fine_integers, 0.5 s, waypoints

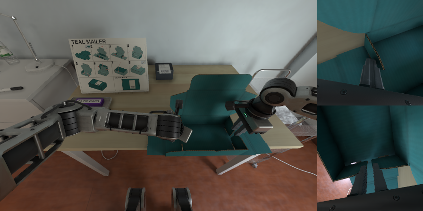R 348 -316 810, 2 -1 -100, 100 1 2, 14. L 367 -86 782, 44 -29 -85, -54 -84 0, 0. Base. Head 0 48. Camera 117 1 1216, 67 0 -74, 0 -100 0
34843,-31593,80957,22023,22160,135,1440,36675,-8580,78219,27563,-8141,7919,0,0,0,0,-14,8382

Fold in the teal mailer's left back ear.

34579,-31725,79564,22114,22257,-33,1923,40081,-14692,78216,30693,-25,6769,0,-3,1,-2,-14,8382
